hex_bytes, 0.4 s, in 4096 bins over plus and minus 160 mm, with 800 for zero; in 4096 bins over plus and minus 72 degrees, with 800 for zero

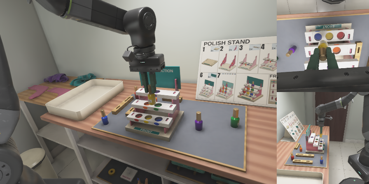R 4 242 542, 0 100 0, -88 0 48, 16. Base. Camera 436, -7 41 91, 99 16 0

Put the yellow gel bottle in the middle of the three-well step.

80A92CA7880280569FFF3800800800
